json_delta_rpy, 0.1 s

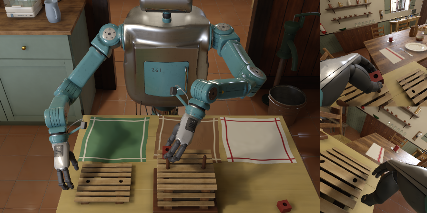R 637 -337 849, 1 22 -98, 100 -6 0, 68, tips 15 6 124, 21 89 125, 4 89 125. L 669 -1 1017, -2 -51 -86, -100 1 1, 30, tips 15 -24 124, 21 -69 125, 4 -69 125. Base. Camera 1398 -28 1779, -78 0 -62, 0 100 0

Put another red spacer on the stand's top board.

{"right": {"grip": 0.72}, "left": {"position": {"x": -1.1, "y": 0.0, "z": -0.5}, "grip": 0.16}}
